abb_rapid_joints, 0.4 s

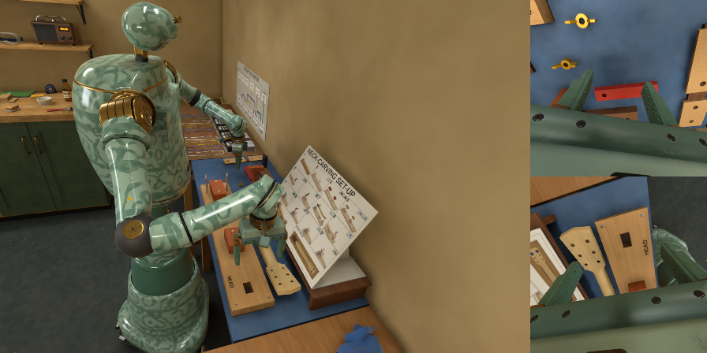R joints 17 58 -12 107 109 -131 -31, 377 -426 1059, 0 0 -100, -98 -18 0, 110. L joints 26 60 -52 111 81 -92 63, 351 324 941, 5 -1 -100, 14 99 0, 68. Torso joints 490. Base. Camera 285 -990 1656, 13 85 -51, 99 -11 8
T_ROB_R: MoveAbsJ [17.3,57.7,-12.0,106.8,108.7,-130.9,-31.4], vmax, fine, tool0;
T_ROB_R: g_MoveTo 110.0;
T_ROB_L: MoveAbsJ [25.7,60.1,-51.6,110.8,80.9,-91.7,62.9], vmax, fine, tool0;
T_ROB_L: g_MoveTo 68.4;
Set_torso [490.3];
Set_base [0.0,0.0,0.0];

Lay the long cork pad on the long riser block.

T_ROB_R: MoveAbsJ [17.4,57.7,-12.1,106.8,108.7,-130.9,-31.4], vmax, fine, tool0;
T_ROB_L: MoveAbsJ [24.8,62.6,-50.4,108.9,82.2,-89.3,62.2], vmax, fine, tool0;
Set_base [-0.1,-0.1,0.0];
